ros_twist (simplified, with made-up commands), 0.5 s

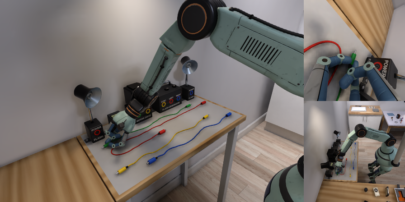R 565 305 14, 19 70 -69, 93 10 36, 13, tips 0 -16 137, -18 -10 95, -6 6 146. Base. Camera -32 488 494, 73 -51 -46, -60 -80 -6

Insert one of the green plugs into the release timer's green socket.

twist: {linear: {x: -0.005, y: -0.008, z: 0.041}, angular: {x: 0.02, y: -0.01, z: -0.11}}
gripper: {position: 0.000}
thumb: {thumb_x: 0.000, thumb_y: 0.000, thumb_z: 0.000}
index: {index_x: 0.000, index_y: 0.000, index_z: 0.000}
middle: {middle_x: 0.000, middle_y: 0.000, middle_z: 0.000}
cmd_vel: {linear: {x: 0.000, y: 0.000}, angular: {z: 0.000}}
